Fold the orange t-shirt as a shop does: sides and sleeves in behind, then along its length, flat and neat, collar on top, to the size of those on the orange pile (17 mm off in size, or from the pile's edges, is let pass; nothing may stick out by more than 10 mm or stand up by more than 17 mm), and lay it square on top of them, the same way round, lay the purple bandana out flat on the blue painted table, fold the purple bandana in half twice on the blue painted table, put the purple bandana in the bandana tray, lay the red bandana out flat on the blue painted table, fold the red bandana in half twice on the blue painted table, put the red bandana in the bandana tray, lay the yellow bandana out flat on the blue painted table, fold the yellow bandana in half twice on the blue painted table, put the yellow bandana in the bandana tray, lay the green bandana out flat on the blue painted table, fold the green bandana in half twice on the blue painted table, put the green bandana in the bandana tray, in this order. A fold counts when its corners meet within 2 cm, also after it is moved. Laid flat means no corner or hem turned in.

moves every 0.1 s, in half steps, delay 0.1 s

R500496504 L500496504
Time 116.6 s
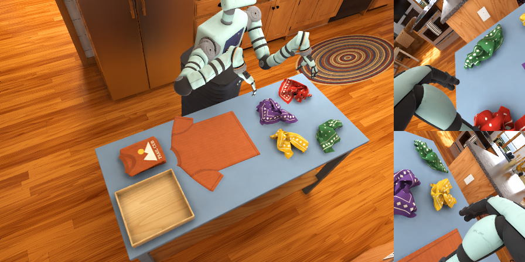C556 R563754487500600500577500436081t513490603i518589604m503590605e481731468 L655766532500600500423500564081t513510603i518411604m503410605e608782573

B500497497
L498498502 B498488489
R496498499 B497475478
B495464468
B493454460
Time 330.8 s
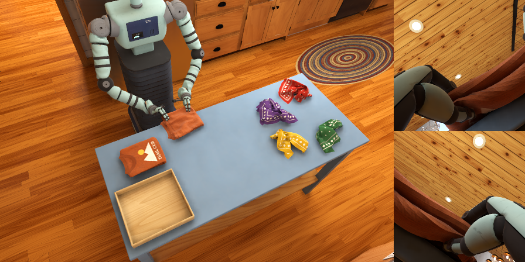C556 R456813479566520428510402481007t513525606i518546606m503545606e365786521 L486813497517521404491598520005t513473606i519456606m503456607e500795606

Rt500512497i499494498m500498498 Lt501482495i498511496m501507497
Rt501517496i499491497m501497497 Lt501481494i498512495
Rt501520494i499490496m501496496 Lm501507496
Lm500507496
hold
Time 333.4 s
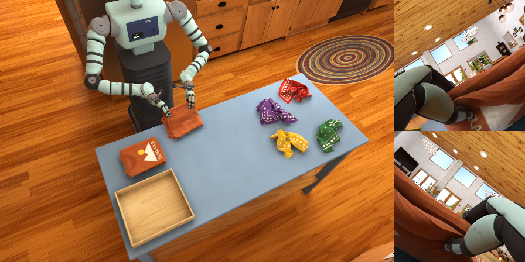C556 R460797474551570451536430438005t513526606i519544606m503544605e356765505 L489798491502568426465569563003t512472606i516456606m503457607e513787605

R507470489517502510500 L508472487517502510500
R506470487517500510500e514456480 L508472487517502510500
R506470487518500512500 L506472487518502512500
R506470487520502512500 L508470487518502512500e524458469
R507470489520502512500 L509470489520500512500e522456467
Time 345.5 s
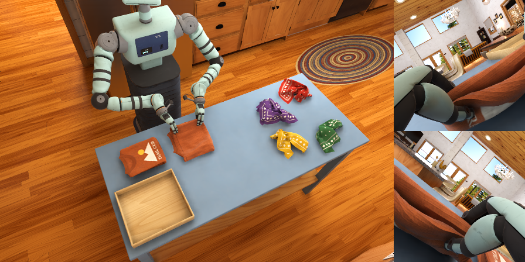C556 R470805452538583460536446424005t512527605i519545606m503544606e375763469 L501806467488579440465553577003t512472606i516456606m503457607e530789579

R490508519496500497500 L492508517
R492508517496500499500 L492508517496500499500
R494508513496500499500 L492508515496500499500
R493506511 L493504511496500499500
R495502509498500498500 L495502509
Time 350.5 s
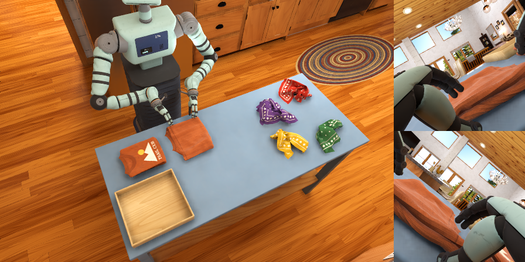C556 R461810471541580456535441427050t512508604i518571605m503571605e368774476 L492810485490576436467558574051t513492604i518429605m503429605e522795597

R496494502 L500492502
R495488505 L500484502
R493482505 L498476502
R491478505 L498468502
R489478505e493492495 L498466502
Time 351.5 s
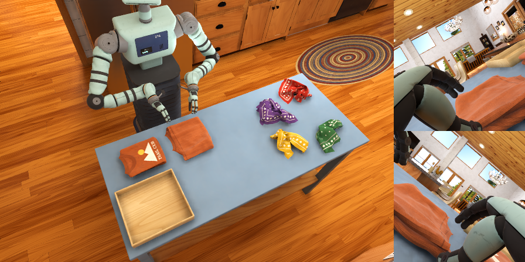C556 R457804472541580456535441427050t512508604i518571605m503571605e365772475 L492799485490576436467558574051t513492604i518429605m503429605e524793595

R494496497500494502500 L500488496508506497500
R496496497500492502500 L501490494509508495500
R493496495500492502500 L501488492513512492500
R493496495500490502500 L501488492515512492500
R493496495500486504500 L503488490517514492500
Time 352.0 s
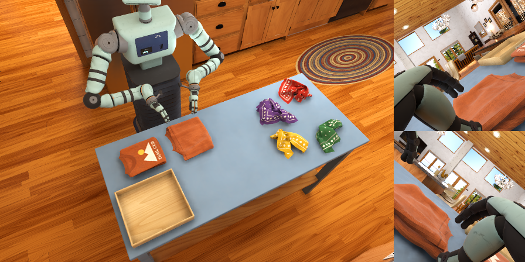C556 R456803470542580458541442429050t512508604i518571605m503571605e362767473 L492797483489582444476552582051t513492604i518429605m503429605e532788588

R495494495500484504500 L502488488519516492500
R495496495499484504500 L502490486523518491500
R493496495499484506500 L502490486525518489500
R493496493501482506500e490452481 L502488486525520489500
R495494493500480504500 L502488484525520489500
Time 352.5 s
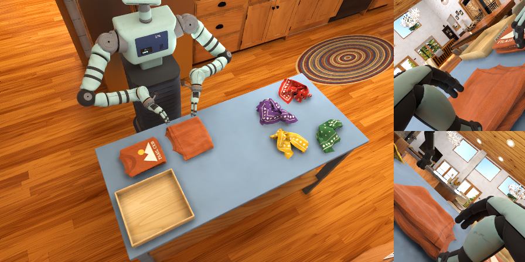C556 R454803469544582464554444437050t512508604i518571605m503571605e359758469 L493795480490593464494535593051t513492604i518429605m503429605e541776576

R495494493501480506500 L502488484527520489500
R493494493499480506500 L502488484527522489500
R493496495499480506500 L502490482529524486500
R495496495501478506500 L502490482529522486500
R497496492501478506500 L502490482529522488500
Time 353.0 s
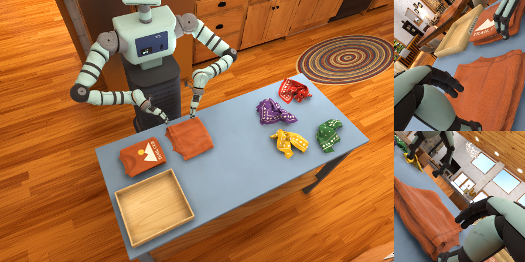C556 R453802467546585473568447449050t512508604i518571605m503571605e355746466 L494794475498600491517510598051t513492604i518429605m503429605e547761561

R497496492501480506500e497462494 L500492482529522488500
R495496495501480506500e497464494 L500492484527522487500
R495496495499480506500 L502494484527522487500
R497496494499480506500 L500494484527520489500
R497494492501480506500 L500494486525518489500
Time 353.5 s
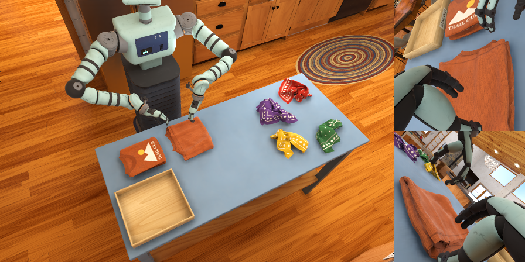C556 R452802465545587482580451464050t512508604i518571605m503571605e353737465 L495793471511598517537481591051t513492604i518429605m503429605e543749546

R497496494500482504500 L500496486523518489500
R498496496499484504500 L500494486521518489500
R500496496499484504500 L501494490521518489500
R500496496500486504500 L501494490519516490500
R500496498500488504500 L501496492515512492500
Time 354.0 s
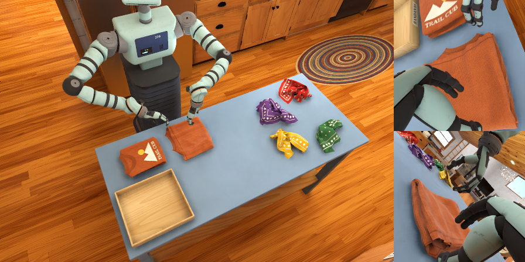C556 R452802463544589489586455478050t512508604i518571605m503571605e352733465 L496792467525591534548458577051t513492604i518429605m503429605e535743534

R498496498500488504500 L501496494513510494500
R498496500500490504500 L501496496511510495500
R500496500500494502500 L501496496509508495500
R500498500500496500500 L500498498505504495500
R500498502 L500498500502502498500
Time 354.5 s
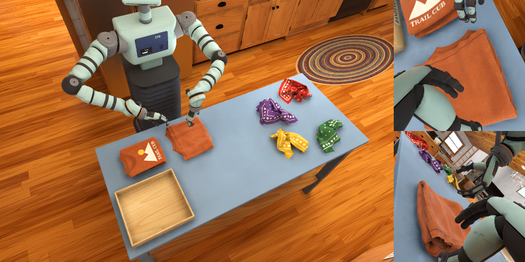C556 R451802462542590493589457485050t512508604i518571605m503571605e352731465 L496792465533584542552446566051t513492604i518429605m503429605e527740527

hold
hold
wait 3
R502496504 L500498504
hold
L502496504
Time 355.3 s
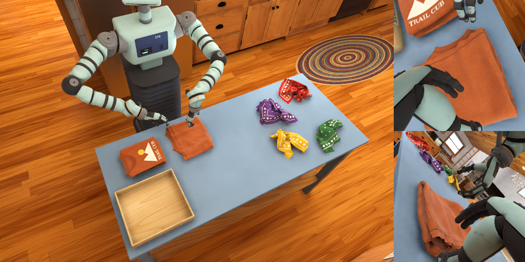C556 R451802462542590493589457486050t512508604i518571605m503571605e351731465 L496792465534584542552446566051t513492604i518429605m503429605e527740526

hold
hold
hold
R501498506 B501500499
R503498508498498500500 B502499498
R503496512 B504499497
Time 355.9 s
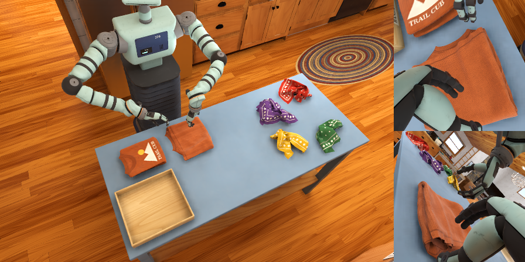C556 R451802462542590493589457486050t512508604i518571605m503571605e351731465 L497792465534584542552446566051t513492604i518429605m503429605e527740526

R504496514500498502500 B506499496
R506498517 L500498502 B507499495
R508498519500498500500 B508498494
R507496523500496500500 B509497493
R505498528500496500500e513494494 B511497492
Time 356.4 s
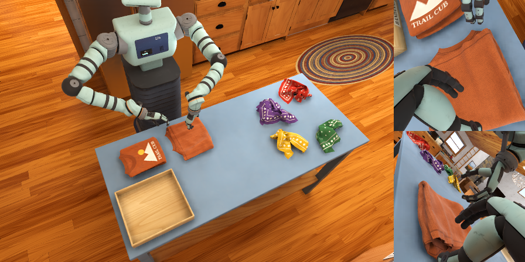C556 R452802462542591493590458486050t512508604i518571605m503571605e352731462 L496792460534584542554446565051t513492604i518429605m503429605e527740521

R506498530500496500500 B512497491
R510496531500496500500 B513497491
R512496533500496500500 B513497490
R510498535500496500500 B514497489
R509498537500496500500 B515496489
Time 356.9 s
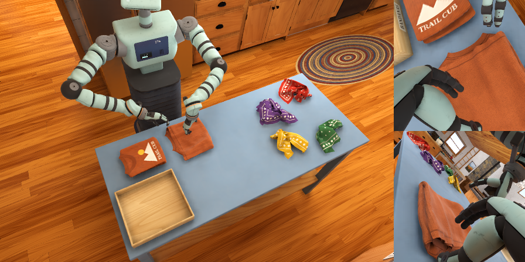C556 R452802462542591493590458486050t512508604i518571605m503571605e354730457 L493792451536584541556446563051t513492604i518429605m503429605e526740511

R511496537500496500500 B516496489
R511496537500494500500 B516496488
R511498537500494500500 B516496488
R511498539500496500500 B515496489
R511496537500496500500 B515496489
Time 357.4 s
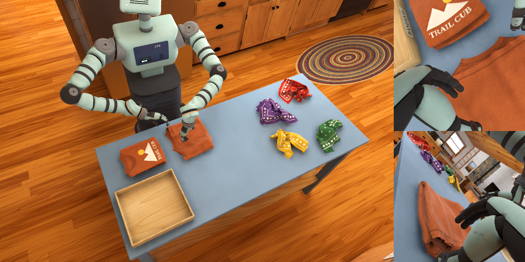C556 R452802462542591493590458486050t512508604i518571605m503571605e354731450 L489792439538584539558446560051t513492604i518429605m503429605e525740498

R511496537500494500500e519500494 B515496488
R510498535e521502493 B515496489
R510498533500496500500e520506496 B514497490
R508498531500496500500e516506496 B513497490
R510496531500496500500 B512497491
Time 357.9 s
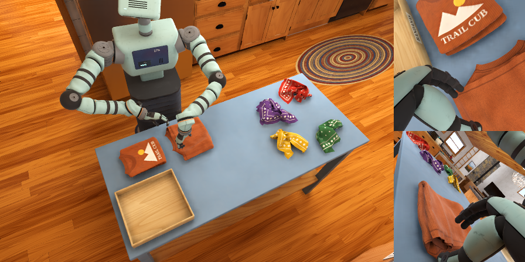C556 R452802462542591493590458486050t512508604i518571605m503571605e356732443 L485792429539584537561446558051t513492604i518429605m503429605e523740486

R507496527500496500500 B511497492
R507496525 B510498493
R507498521500498500500 B508498494
R506498517500498500500 B507498494
R504496516500498500500 B506499495
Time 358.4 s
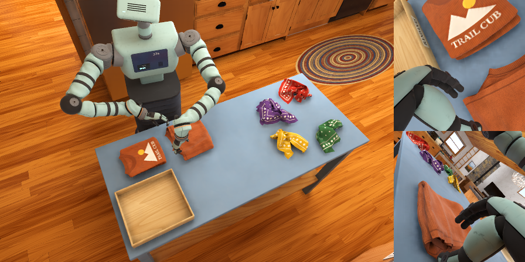C556 R452802462542591493590458486050t512508604i518571605m503571605e357734438 L482792421540584536563446556051t513492604i518429605m503429605e522740477

R501496512 B504499497
R503498510 B502499498
hold
R500496504
hold
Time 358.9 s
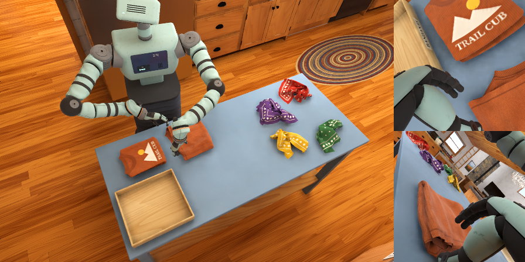C556 R451802462542591493589458486050t512508604i518571605m503571605e357735437 L480792418541584536563446555051t513492604i518429605m503429605e521740474

hold
hold
R500500502 L500502502
R502502502500500498500 L500506502
R504504501500500496500 L502512500
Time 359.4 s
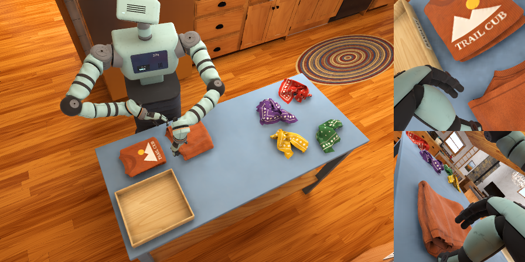C556 R452802462542591493589458486050t512508604i518571605m503571605e357735437 L481792418541584536563446555051t513492604i518429605m503429605e521740474

R504506503500500496500 L504518498
R506508503499500494500 L504524498
R508512501499500492500 L504528498
R508512501497500492500 L503532496
R508512501497500492500 L503534496
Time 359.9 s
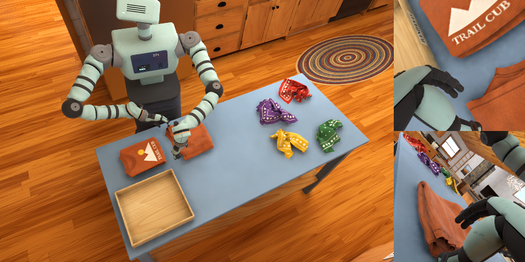C556 R453805462547588493587452486050t512508604i518571605m503571605e356741438 L481799417541584536563446555051t513492604i518429605m503429605e519743474

R510512503499500494500 L505532495
R512514501499500494500 L504530498
R512512501499498494500 L504528498
R510508501499498494500 L504524498
R512506502500500496500 L504516500
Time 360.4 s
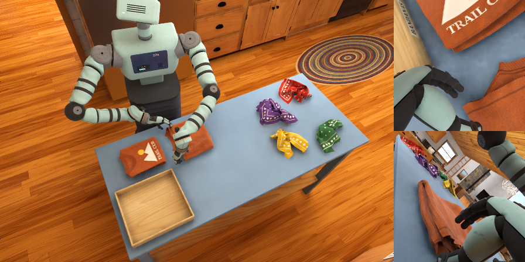C556 R457809462552585492584447487050t512508604i518571605m503571605e355749440 L482809415541584536563446555051t513492604i518429605m503429605e516749474

R512504502 L502510502
R512502501500500498500 L505506505
R512500501e514502496 L507504509
R514498500 L511502511
R516498500 L514500512
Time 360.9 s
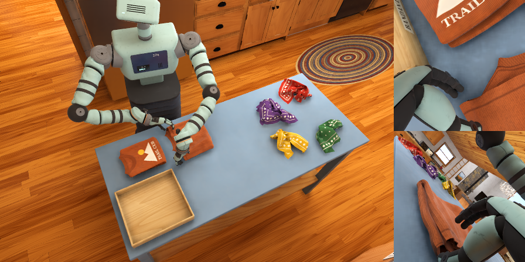C556 R460811461554584492583445487050t512508604i518571605m503571605e358752441 L484812416541584536563446555051t513492604i518429605m503429605e516751475

R516498500 L514498514
R514498500 L514498514
R516496498 L514496514
R516492498 L512494513
R516490498 L511492511
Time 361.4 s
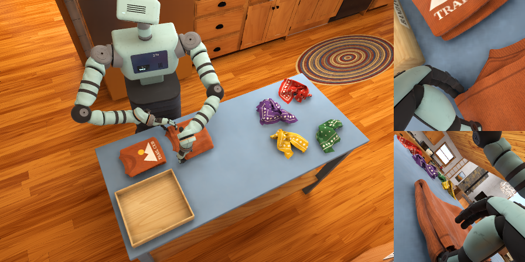C556 R464811460554584492583446487050t512508604i518571605m503571605e362752440 L488812419541584535563446555051t513492604i518429605m503429605e521751477

R516490498 L511492511
R516490498 L511492511
R514488500 L509492509
R512488502 L505492507
R508492503 L505494505
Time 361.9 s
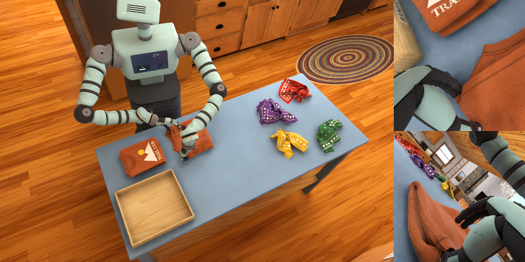C556 R469809460554584492583446487050t512508604i518571605m503571605e366751439 L490811421541584535563446555051t513492604i518429605m503429605e525751479

L502496504
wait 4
L498496502
R498498500
hold
hold
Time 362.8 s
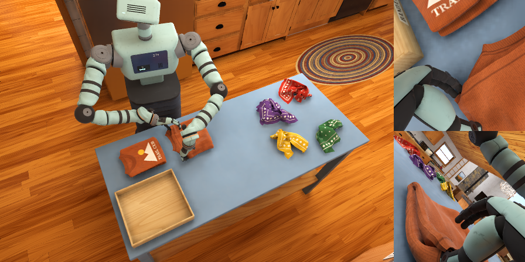C556 R469808460554584492583446487050t512508604i518571605m503571605e366751438 L491810421541584536563446555051t513492604i518429605m503429605e526751479

hold
R498498502t500502500i500499500 L498498502t500498500i500501500
R496500502t501507500i500496500m500498500 L496500500t500494500i500504500m500502500
R496500502t500505500i500495500m500495500 L496500499t500497500i500502500
R496500502t500505500i500495500 L498500498t500495500i500505500m500505500
R496500502t500503500i500495500m500495500 L498500500t500496500i500505500m500505500
R496500502t500504500i500495500m500495500 L496500500t500496500i500505500
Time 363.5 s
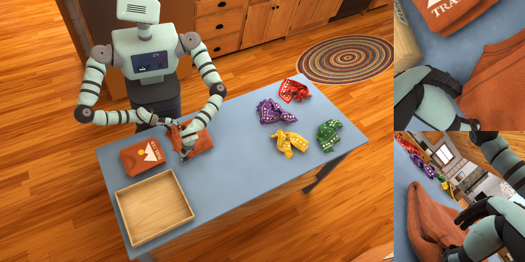C556 R468809460554584492583445487041t513513604i518566605m503567605e366751439 L490811421541584536563446555044t513489604i518432605m503431605e525751479

R497500504t500504500i500496500m500495500 L496500500t500496500i500505500m500504500
R497500504t500504500i500495500m500495500 L498500500t500496500i500505500m500504500
R496500502t500504500m500495500 L498500500i500505500m500504500
R496502502t500504500i500495500m500495500 L496500500t500496500i500505500m500504500
R496502502t500504500i500496500m500495500e502496500 L496500500t500496500i500505500m500504500
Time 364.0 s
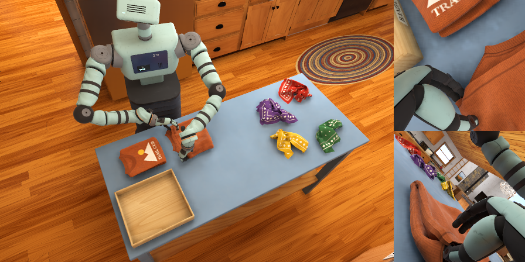C556 R467810460554584492583446487029t513518604i518559605m503560605e365752439 L489812420541584536563446555032t513483604i518440605m503438605e524751478

R496500502t500504500i500495500m500495500e502496500 L498500498t500496500i500505500m500504500
R496500502t500504500m500496500 L498500500t500496500i500505500m500504500
R496500502t500504500i500495500m500495500 L496500500t500496500i500505500m500504500
R496500502t500504500i500495500m500495500 L496500500t500496500i500505500m500504500
R496500502t500504500i500495500m500495500 L498500500t500496500i500505500m500504500
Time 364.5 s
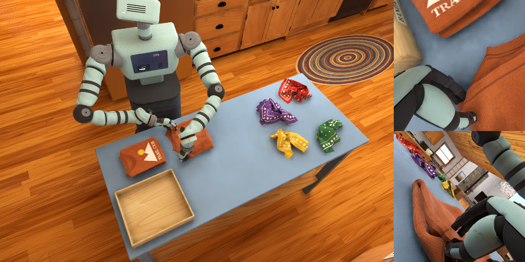C556 R466811460554584492583446487018t513523605i517553605m503554605e364752439 L488813420541584536563446555020t513478604i518447605m503444605e522752478

R496500502t500505500i500495500m500495500 L498500500t500496500i500506500m500504500
R496500502t500505500i500495500m500495500 L496500500t500496500i500506500m500504500
Rt500505500i500495500m500495500 Lt500495500i500506500m500504500
Rt500505500i500494500m500495500 Lt500495500i500506499m500504500
Rt500506500i500494499m500494500 Lt500495500i500506499m500504500
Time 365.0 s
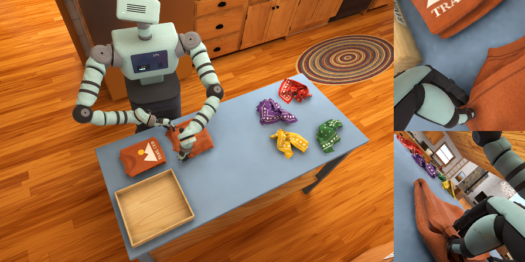C556 R465811460554584492583445487006t513528605i518547606m503547605e363752440 L488814419541584536563446555009t513473605i518454606m503449605e521752477

Rt500507499i500493498m500494499 Lt499495500i500506498m500505500
Rt500507499i500493498m500493499 Lt499494499m500505500
Rt500510497m501496498 Lt500493499m500505500
Rt501515495i499490496m501495497 Lt500495500i499500500m500505500
Rt502520493i498487495m501493496 Lt501497499m500505500
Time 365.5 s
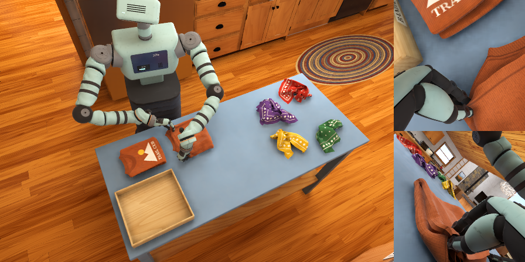C556 R465811460554584492583446487002t513529606i519544606m503542607e363752440 L488814419541584536563446555000t512469605i519458605m503456605e521752477

Lm500506500
Lt501490497i499506498m501503498
Rt501520493 Lt501484495i499509497m501503497
Lt502480494i499511496m501504497
hold
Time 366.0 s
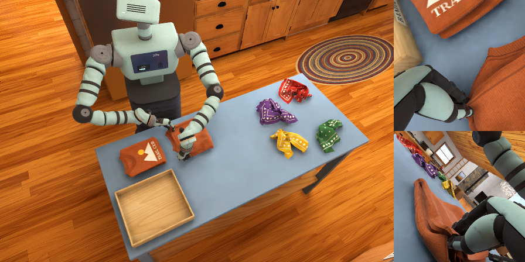C556 R465811460554584492583446487001t513529606i519543606m503542606e363752440 L488814419541584536563446555000t513468605i518457606m504459606e521752477

hold
Lt501481493i498512495m500505497
hold
Rt502523492i498486494m501493496 L500496502t501478492i497514494m500506497
R502494504498500502500t502525490i497485493m501492495 L502494504t502476491i497515494m501507497
R505490505499498506500i498484493 L505490505497500504500t502476490i496515493
R511486507501496510500 L507484507493500509500i497516493
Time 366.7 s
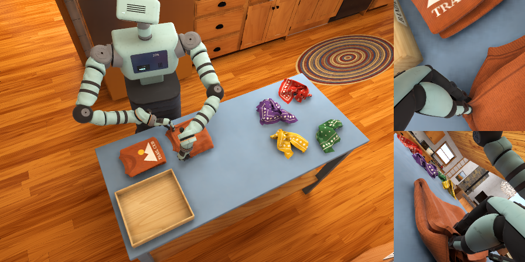C556 R466811460553584492584447488000t512530606i518544606m502541606e364752439 L488813419540584535564446556000t512465605i518457606m504461605e522752478

R515482508501494512500 L511478511491502511500
R517476510500492514500t502525490 L516472512489504511500
R519474510500490518500 L518470514488504514500
R522472511500490520500 L518468516486504518500
R524470511500490520500t502526490m502493497 L518466514486504518500
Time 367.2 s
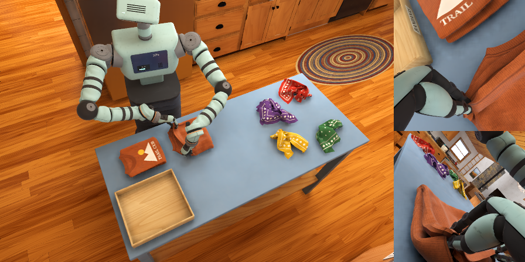C556 R470806462541591496591459494000t513530606i519543606m502540605e374739435 L491807421531592525571460559000t512465605i517457606m505461605e532752484

R524468511501490522500 L518466514486502518500
R522470511501490522500 L518466516486504518500
R520470512500490520500i496484493m502493497 L518468516488504518500m499505497
R520472512500490518500 L516472514488504516500
R517476510500492516500 L513474510490502513500
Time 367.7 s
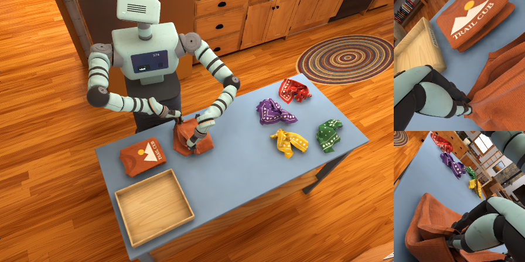C556 R476799465523597500597477503000t514530606i520543606m502538605e392717435 L496799425515598512578481560000t512466606i517457606m504462605e544752494

R513480506499494512500 L509478509491502511500
R507486505499496508500 L505484507495502509500
R502490504501496506500m502495497 L502490504497502504500
R500492502 L500492502
R498496502500500500500
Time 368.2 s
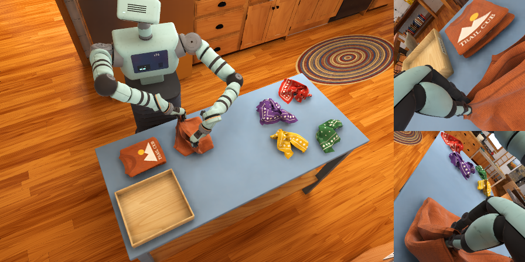C556 R478795466514599501599486507000t514530606i520543606m503538605e402704440 L498795426507600505580491559000t512466606i517457606m504462604e548753500

hold
hold
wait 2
L496498500
hold
hold
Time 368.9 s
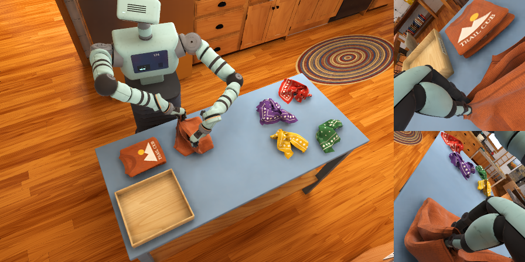C556 R478795466514599501599486507000t515530606i520543606m505539605e402704441 L498795426507600505580491559000t512466606i517457606m504462604e548753500

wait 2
R494500501500500498500 L496496502
R492504499499502494500
R485510496501504492500e476534485 L494498501
R479516493501506488500 L490498501
R475520491500508484500 L490498501
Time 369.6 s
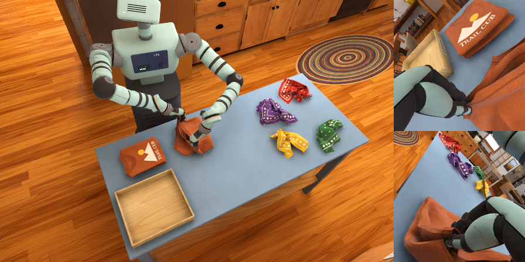C556 R477797466517599501598483506000t515530606i520543606m505539605e399708439 L498795426507600505580491559000t512466606i517457606m504462604e548753500

R473522491500508482500 L490500501
R471524492500510482500 L488500501
R471526492500510480500 L488498503i499516493
R470526490500508480500 L490498503
R472524489500508482500m499493496 L490498503
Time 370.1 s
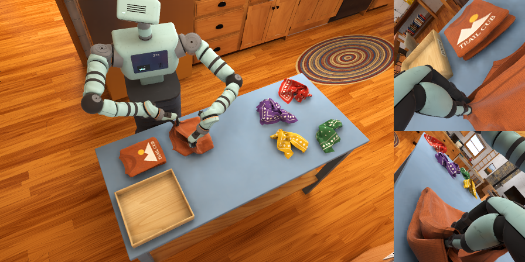C556 R471804463533594499594467498000t515530606i520543606m505539606e381729434 L496796426508600505580491559000t512466606i517457606m504462604e547753499

R477522493500508484500e447562511 L492498503
R479518495498506486500 L494498501
R485512496499504490500 L496498500
R490508499501504494500 L496498502
R494504501
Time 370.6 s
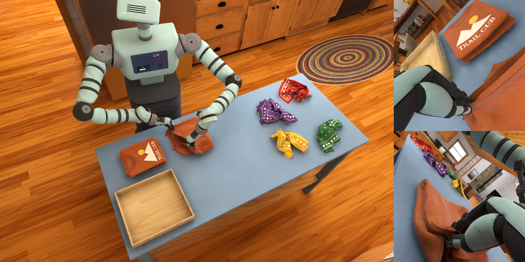C556 R465809460545589496589455493000t515530606i521543606m506539606e367745436 L494796426508600505580491559000t512465605i519458606m504462604e547754498

hold
hold
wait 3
Rt500522491i496487494m498495496
Rt499506497i498500499m498507500
Rt498486499i499518500m499524501
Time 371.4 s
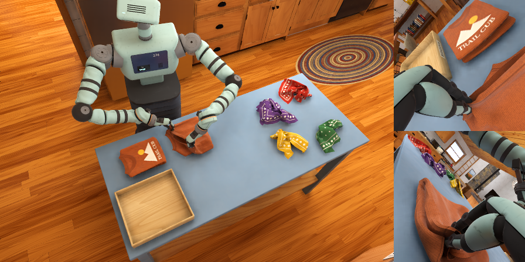C556 R465810460547588496588453491000t515530606i520543606m506539606e365746437 L494796426508600505580491559000t512465605i519458606m504462604e547754498

Rt498479499i501523499m499527502
Rt499477499i500523499m499522500
Rt500487499i499514499m499512498
Ri500505500m500505499
Rt501500500
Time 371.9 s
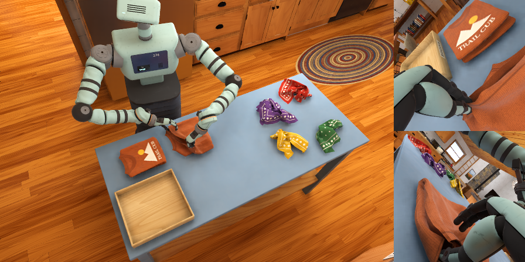C556 R465810460547588496588453491044t512511604i518568605m503566606e365746437 L494796426508600505580491559000t512465605i519458606m504462604e547754498

Rt500501500i500499500
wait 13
R496496502
R494494503498502500500
R491494505500506500500
R483492508500510500500
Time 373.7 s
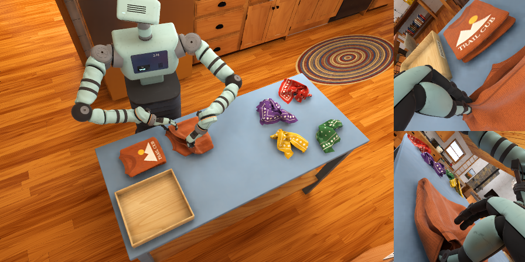C556 R464810460547588495588453490045t513511604i518568605m504568606e365746437 L494796426508600505580491559000t512465605i519458606m504462604e547754498

R479488509500512500500
R475488509500512500500
R475488509500512500500
R475488511500514500500
R475488509498514500500
